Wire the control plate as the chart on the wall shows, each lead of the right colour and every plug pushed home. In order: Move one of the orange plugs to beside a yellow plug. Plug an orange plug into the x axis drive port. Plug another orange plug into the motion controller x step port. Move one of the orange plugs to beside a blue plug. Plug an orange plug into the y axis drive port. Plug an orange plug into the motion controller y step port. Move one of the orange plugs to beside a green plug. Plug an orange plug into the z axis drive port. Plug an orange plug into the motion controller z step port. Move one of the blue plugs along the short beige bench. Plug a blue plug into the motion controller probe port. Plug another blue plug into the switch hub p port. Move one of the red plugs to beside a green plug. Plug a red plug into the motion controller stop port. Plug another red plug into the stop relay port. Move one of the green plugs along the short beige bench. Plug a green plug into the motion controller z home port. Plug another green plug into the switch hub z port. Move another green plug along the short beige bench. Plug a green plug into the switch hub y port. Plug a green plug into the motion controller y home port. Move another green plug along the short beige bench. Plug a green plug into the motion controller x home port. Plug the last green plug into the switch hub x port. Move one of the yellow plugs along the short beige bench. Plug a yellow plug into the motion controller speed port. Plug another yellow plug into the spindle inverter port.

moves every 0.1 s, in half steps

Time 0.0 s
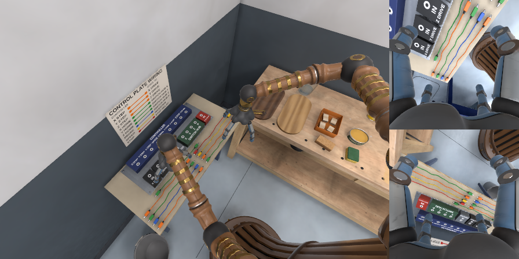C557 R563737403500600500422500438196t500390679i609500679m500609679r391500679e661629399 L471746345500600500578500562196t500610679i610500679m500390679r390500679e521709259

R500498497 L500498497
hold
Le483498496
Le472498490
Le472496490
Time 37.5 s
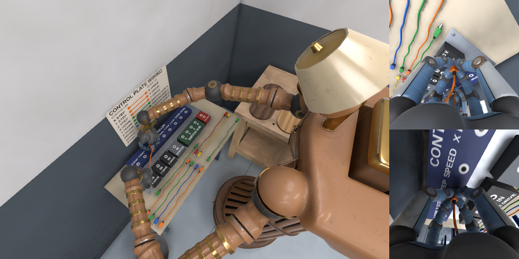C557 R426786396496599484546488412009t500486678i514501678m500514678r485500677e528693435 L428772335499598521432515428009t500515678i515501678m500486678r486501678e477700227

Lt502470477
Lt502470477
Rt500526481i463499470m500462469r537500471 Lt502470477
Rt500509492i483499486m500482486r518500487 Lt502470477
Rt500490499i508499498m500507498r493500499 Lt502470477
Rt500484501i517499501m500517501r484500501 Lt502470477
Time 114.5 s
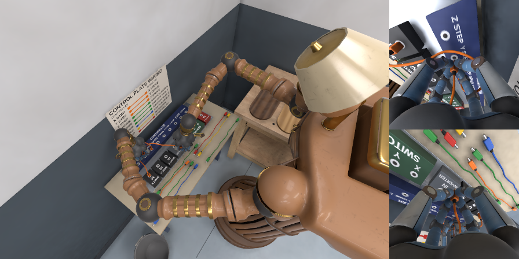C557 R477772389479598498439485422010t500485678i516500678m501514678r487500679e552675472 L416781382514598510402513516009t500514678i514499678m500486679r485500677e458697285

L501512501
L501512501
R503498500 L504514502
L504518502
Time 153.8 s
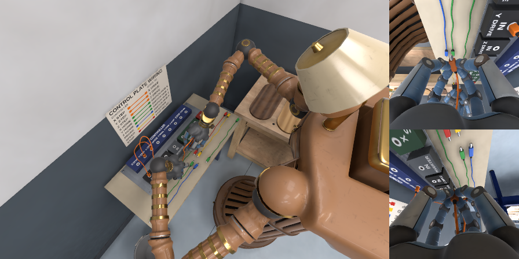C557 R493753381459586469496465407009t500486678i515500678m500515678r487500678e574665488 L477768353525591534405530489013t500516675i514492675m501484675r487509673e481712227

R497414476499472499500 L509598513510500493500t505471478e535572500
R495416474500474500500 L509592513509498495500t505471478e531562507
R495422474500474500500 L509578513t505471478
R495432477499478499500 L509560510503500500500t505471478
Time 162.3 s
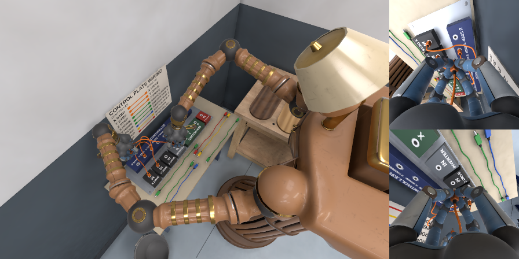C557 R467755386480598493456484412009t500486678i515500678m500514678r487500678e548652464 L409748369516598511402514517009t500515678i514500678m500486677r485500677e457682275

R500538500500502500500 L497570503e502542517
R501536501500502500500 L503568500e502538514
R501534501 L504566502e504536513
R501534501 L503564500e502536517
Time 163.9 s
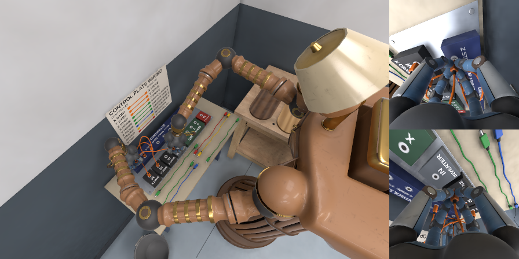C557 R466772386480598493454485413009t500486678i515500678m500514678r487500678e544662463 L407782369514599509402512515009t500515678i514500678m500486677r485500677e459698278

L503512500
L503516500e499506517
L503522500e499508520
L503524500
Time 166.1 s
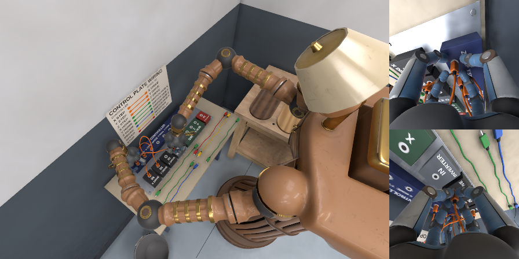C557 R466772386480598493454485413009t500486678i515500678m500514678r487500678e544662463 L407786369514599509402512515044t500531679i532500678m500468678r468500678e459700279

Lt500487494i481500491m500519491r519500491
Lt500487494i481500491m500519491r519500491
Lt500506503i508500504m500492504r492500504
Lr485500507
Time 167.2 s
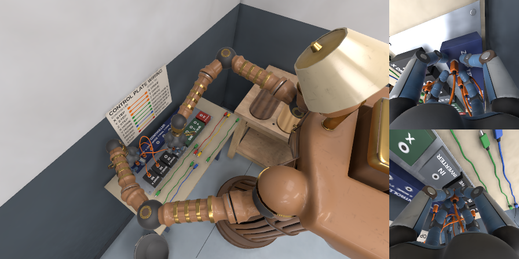C557 R466772386480598493454485413009t500486678i515500678m500514678r487500678e544662463 L407786369514599510402512515044t500531679i532500679m500468679r469500679e459700279

L504490502
L503476500
L501452499
L502428496e490462504
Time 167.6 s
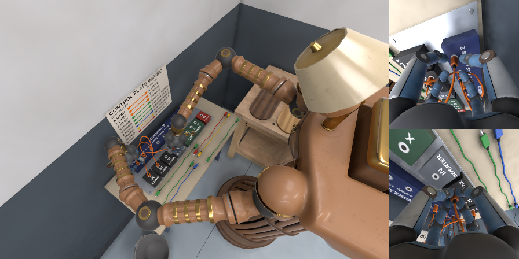C557 R466772386480598493454485413009t500486678i515500678m500514678r487500678e544662463 L407778369514599510402512515044t500531679i532500679m500468679r469500679e459698278

L495414486e490454498
L484410474e493456493
L476412462e493458493
L468418450e496460490
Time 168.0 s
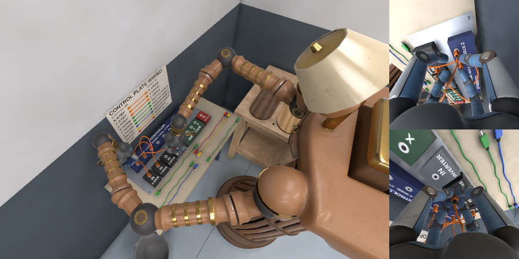C557 R466772386480598493454485413009t500486678i515500678m500514678r487500678e544662463 L402759362513599510402512515044t500531679i532500679m500468679r469500679e457687273

R497500500500506500500 L468420445e499462484
R487504495500516497500 L479422441500498497500e499462482
R473508492500528494500 L499430433500494497500
R457514488500542494500e461522452 L524442426500488500500
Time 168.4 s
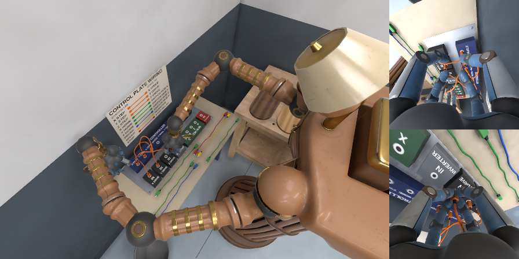C557 R461774385483598496440486421009t500486678i515500678m500514678r487500678e541664459 L399743348514598511402513512044t500531679i532500679m500468679r469500679e458678264

R448520485499548493500e457532444 L546456423500484500500
R451522485499548493500e460538444 L561466425501482499500
R465524491499536496500e472534458 L570472428502482496500
R486522497499516499500e484522474 L572474428502482496500
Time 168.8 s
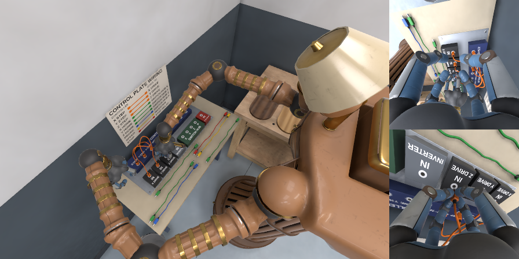C557 R452779382488599500418490443009t500486678i515500678m500514678r487500678e533670448 L412736331512598514401513498044t500531679i532500679m500468679r469500679e465675241

R499514501e495516491 L571474432502482496500e542506418
R503502503500500503500e497510497 L568474435502482496500e543496425
L556478446502486496500
L538488462500490497500
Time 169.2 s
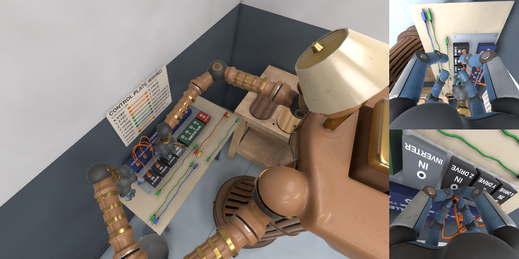C557 R451780383487599500418489444009t500486678i515500678m500514678r487500678e533671448 L424732319511598516402513487044t500531679i532500679m500468679r469500679e476675223

L521494481500494497500
hold
hold
hold
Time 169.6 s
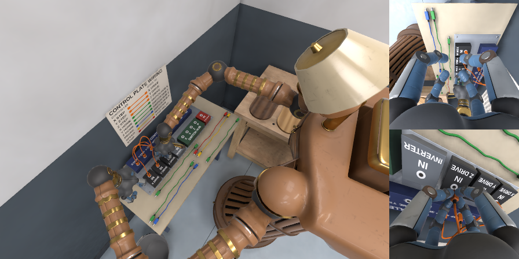C557 R451781383487599500418489444009t500486678i515500678m500514678r487500678e533671448 L426731316512598517402515485044t500531679i532500679m500468679r469500679e478676220

hold
hold
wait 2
L504498502
hold
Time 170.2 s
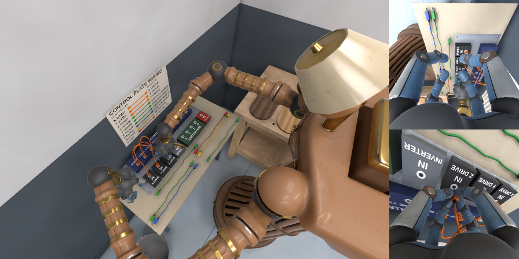C557 R451781383486599500418489444009t500486678i515500678m500514678r487500678e533671448 L426731316512598517402515485044t500531679i532500679m500468679r469500679e478676220

hold
hold
R506504500
R506510500
R504512502503500500500
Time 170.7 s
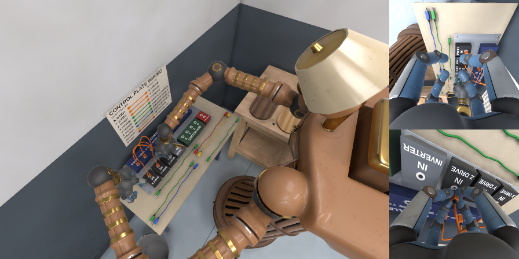C557 R452782383487599500418489444009t500486678i515500678m500514678r487500678e533672448 L426731316512598517402515485044t500531679i532500679m500468679r469500679e478676220

R503512500
R503514500500500500500
R504518502
R504522502
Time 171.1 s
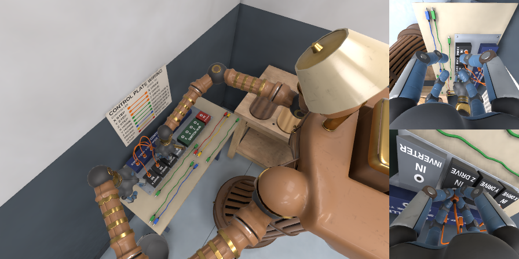C557 R452785382486599501418489444009t500486678i515500678m500514677r487500678e533674447 L426731316512598517402515485044t500531679i532500679m500468679r469500679e478676220

R504526502
R503524500
R504520502
R504512502e495506491
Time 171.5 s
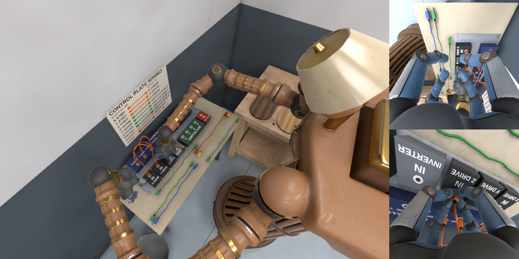C557 R452786382486599501418489444009t500486677i515500678m500515677r487500678e532675447 L426731316512598517402515485044t500531679i532500679m500468679r469500679e478676220

R504504502
R503502500
hold
hold
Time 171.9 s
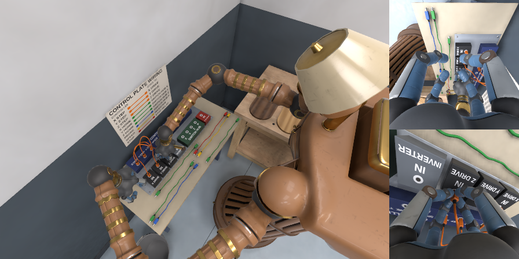C557 R452786382487599501418489444009t500486677i515500678m500514677r487500678e532674447 L426731316512598517402515485044t500531679i532500679m500468679r469500679e478676220

hold
Rt500522485i467500476m500468477r533500476
Rt500508495i488500493m500488493r512500493
Rt500499500i501500500m500501500r499500500
Rt500499500i501500500
Rt500499500i501500500m500501500r499500500
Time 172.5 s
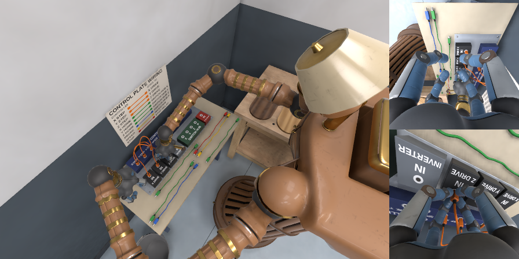C557 R452786382487599501418489444014t500484678i518500679m500517678r485500678e532674447 L426731316512598517402515485044t500531679i532500679m500468679r469500679e478676220

Rt500498499i502500499m500501499r499500499
Rt500494500i505500500m500505500r493500500
Rt500486500i513500500m500513500r485500500
Rt500487501i513500501m500515501r484500501
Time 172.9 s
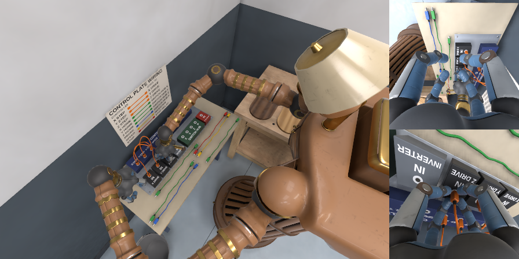C557 R452787382487599501418489444030t500475678i525500678m500524678r476500678e532674447 L426731316512598517402515485044t500531679i532500679m500468679r469500679e478676220

Ri509500501m500510501r490500501
Rt500495501
Rt500497501
Rt500497501
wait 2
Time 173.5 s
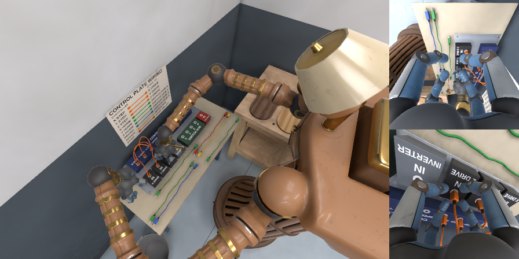C557 R452786382487599501418490444043t500469678i531500679m500531679r469500679e532674447 L426731316512598517402515485044t500531679i532500679m500468679r469500679e478675220

R504484502t500498502
R504466502 L504500499
R506440500t500501500e503466503 L509508486499500501500
R513420499e507452507 L515520472496500504500
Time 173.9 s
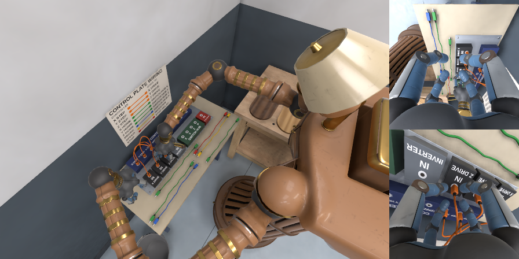C557 R452777382486599501418489444044t500468680i531500679m500531679r469500679e533669448 L427733314511598516402514485044t500531679i532500679m500468679r469500679e479676219

R529410496e514446515 L521540451494500505500
R543412493e519448521 L528556433493500507500
R556416490e522446521 L532562425491500508500
R566420489e525446521 L532564425488500508500
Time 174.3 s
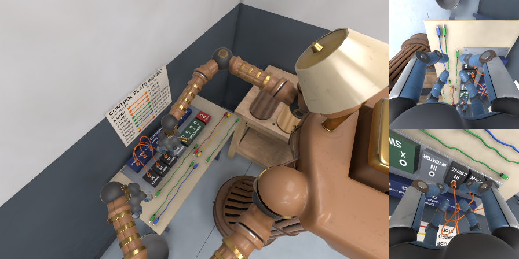C557 R462758380486599501418489444043t500468679i531500679m500531679r469500679e538656453 L432746299506599510402508484044t500531679i532500679m500468679r469500679e488680209

R573426490500496500500e530448524 L529568430488500508500
R579438495500490503500e534450528 L525570436490500507500e538522465
R589468502501478507500e542464540 L524576443491500505500e535528473
R599500510502464514500e550480552 L520582454493500504500e529534479
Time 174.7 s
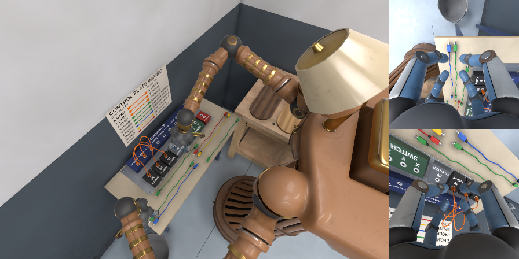C557 R477748380482598500424486436043t500468679i531500679m500531679r469500679e547644461 L436761286502600504401502484044t500531679i532500679m500468679r469500679e498686200

R601524516501456518500e558498561 L517588465494500503500
R600534520499454520500e564510566 L512588475496500504500
R598540521496452520500e569522570 L508586488
R597542520493452520500e576532571 L506576495
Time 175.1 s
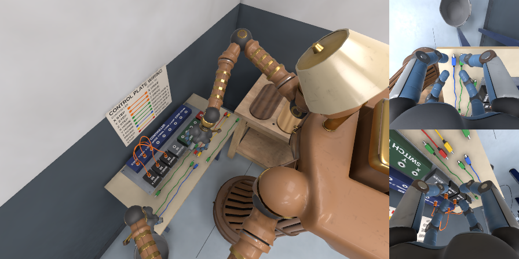C557 R501755383466594489459475413043t500468679i531500679m500531679r469500679e562645475 L439783280500600501401501484044t500531679i532500679m500468679r469500679e502695198

R593546518492454518500 L503556497
R587552518492456515500 L503534500
R573564515492464512500 L503514500
R556576511493474510500
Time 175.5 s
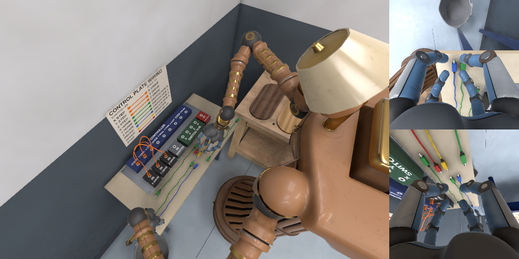C557 R518768386461588473490467406043t500468679i531500679m500531679r469500679e579657490 L439790280500600501401500484044t500531679i532500679m500468679r469500679e503700199

R536580507494482505500
R522576507497490503500
R513556502499496501500e504550504 Le494502505
R507534502
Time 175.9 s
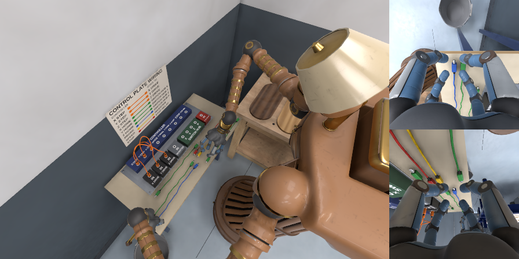C557 R521783387461586468497464407043t500468679i531500679m500531679r469500679e585673494 L439790280500600500401500484044t500531679i532500679m500468679r469500679e503700199

R504514502
R503504500
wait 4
L501498501
hold
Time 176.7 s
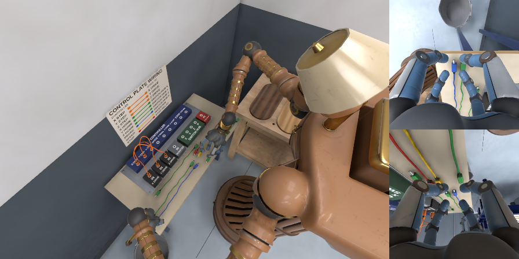C557 R521784387461587468497465407043t500468679i531500679m500531679r469500679e585675494 L439790280500600501401500484044t500531679i532500679m500468679r469500679e503700199

hold
hold
R493500493507496493500 L497484494507496496500
R481500485513492485500 L492470486515490489500
R464502473521490478500e383446428 L486458472526486484500
